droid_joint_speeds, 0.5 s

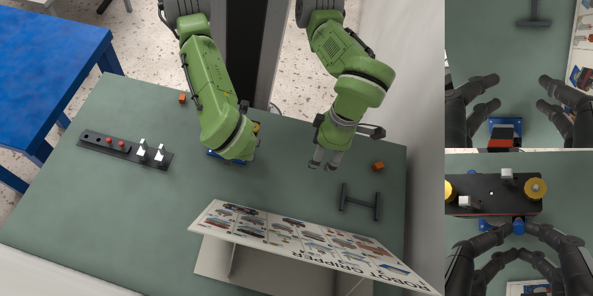R joints -34 49 -2 43 139 141 71, 466 127 922, -40 0 -92, -1 100 1, 11, tips 19 -13 146, 18 14 147, -18 5 143, -18 -8 144. L joints 20 -21 62 71 123 144 -77, 434 325 950, 0 0 -100, 100 0 0, 48, tips 18 32 147, 18 -32 147, -18 -32 147, -18 32 147. Torso joints 800. Base. Camera 834 206 1603, -46 -15 -88, -30 95 -1

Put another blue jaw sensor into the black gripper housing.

[0.01, 0.17, -0.14, -0.21, 0.19, -0.25, 0.13, 1.00, 0.000, 0.000, 0.000, 0.000, 0.000, 0.000, 0.000, 0.000, 0.000, 0.000, 0.000, 0.000, 0.00, 0.00, 0.00, 0.00, 0.00, 0.00, 0.00, 0.62, 0.000, 0.000, 0.000, 0.000, 0.000, 0.000, 0.000, 0.000, 0.000, 0.000, 0.000, 0.000, 0.000, 0.000, 0.000, 0.000]
